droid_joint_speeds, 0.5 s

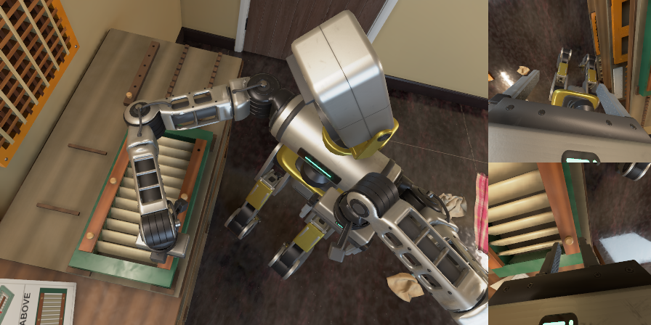R joints 80 38 -75 98 -97 99 29, 459 -156 101, 1 0 -100, -50 87 0, 36. L joints 127 37 -78 131 -45 94 -81, 216 103 285, 0 0 -100, 0 -100 0, 110. Torso joints 370. Base. Camera 527 28 950, -41 -22 -89, -65 75 12

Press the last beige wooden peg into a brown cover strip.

[0.15, -0.01, 0.02, -0.02, 0.13, 0.10, 0.01, 0.68, -0.01, 0.00, -0.01, 0.01, -0.01, -0.01, 0.00, 0.00, 0.003, 0.000, 0.000, 0.000]
